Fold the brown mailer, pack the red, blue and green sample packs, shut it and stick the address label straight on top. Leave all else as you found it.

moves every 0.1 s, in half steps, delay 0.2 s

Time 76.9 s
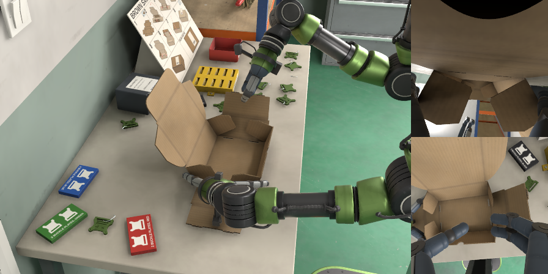C538 R525679528461592500527511596034t500474629i512525631m488525631e628664523 L511716481521550584403500524126t500602627i512397629m488398629e598664416

R489560629448498520500
R481582613446498517500
R485596589452500515500
R494600562461502515500
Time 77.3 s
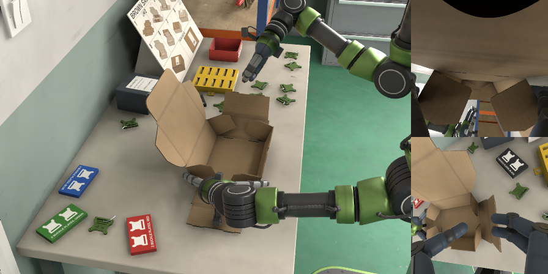C538 R526684554448581474523542588035t500473630i512526631m488526631e620663529 L511716481521550584403500524126t500602627i512397629m488398629e598664416

R499596525473504514500
R498586492482504511500
R494574462490506509500
R490560449493506506500
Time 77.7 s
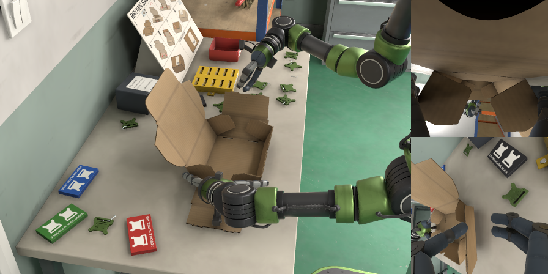C538 R524698563442570458519562576036t500473630i512526631m488526631e616662535 L511716482521550584403500524126t500602627i512397629m488398629e598664416

R493540458
hold
R500504492501500502500
hold
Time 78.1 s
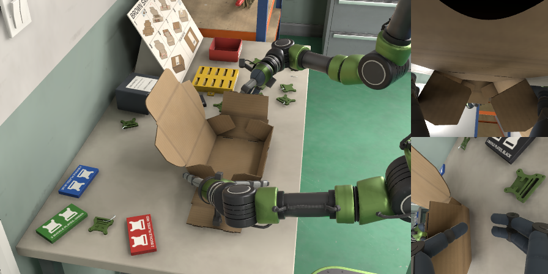C538 R522709557438565456518567572036t500473630i512526631m488526631e617663533 L511716482521550584403500524126t500602627i512397629m488398629e598664416

hold
R501500498500500500500
R497492490498500501500
R487480476495502504500
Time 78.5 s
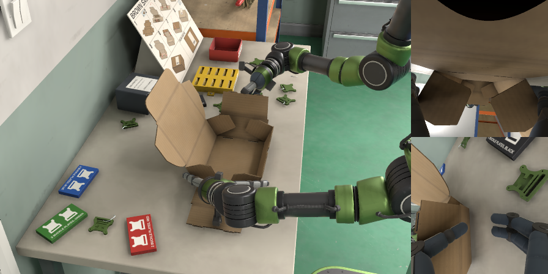C538 R522709556437564456518567572036t500473630i512526631m488526631e617663533 L511716482521550584403500524126t500602627i512397629m488398629e598664416

R481470460489504507500
R480470448486504508500
R482474441486502508500
R483480438485500506500
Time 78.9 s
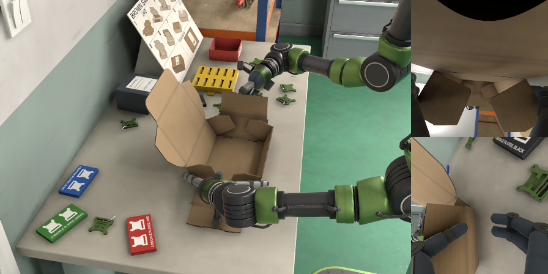C538 R520706552436561454517570569036t500473630i512526631m488526631e618663531 L511716482521550584403500524126t500602627i512397629m488398629e598664416

R488488447486500504500
R495494466
hold
Rt500499500 Lt500501499
